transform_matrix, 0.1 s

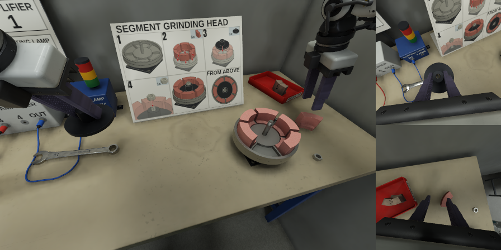R 529 -429 929, -5 -26 -96, -99 14 2, 52. L 416 200 1010, 45 -5 -89, -11 -99 0, 34. Base. Head -3 46. Camera 151 -5 1228, 70 -4 -72, -6 -100 0
right matrix: -0.127 -0.990 -0.054 0.529 -0.956 0.137 -0.260 -0.429 0.265 0.018 -0.964 0.929; gripper: 0.052
left matrix: 0.885 -0.106 0.453 0.416 -0.093 -0.994 -0.051 0.200 0.456 0.003 -0.890 1.010; gripper: 0.034
base: 0.000 0.000 0.000
head: -0.060 0.798

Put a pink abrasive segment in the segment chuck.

right matrix: -0.377 -0.914 -0.150 0.505 -0.862 0.406 -0.305 -0.431 0.339 0.014 -0.941 0.928
left matrix: 0.884 -0.106 0.455 0.415 -0.093 -0.994 -0.052 0.200 0.458 0.003 -0.889 1.012; gripper: 0.000
head: -0.062 0.797
